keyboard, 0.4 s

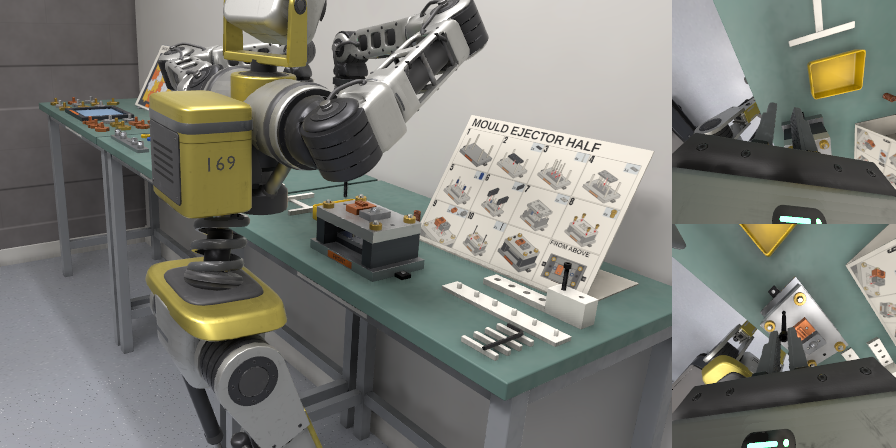R 34 287 1313, 0 100 -1, 100 0 9, 12. L -76 306 1431, 0 100 -1, 99 0 13, 21. Base. Camera 488, 1 32 95, 100 -4 0

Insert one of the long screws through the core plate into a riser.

R> a1 f6 w1 x12 L> a2 f3 w1 q1
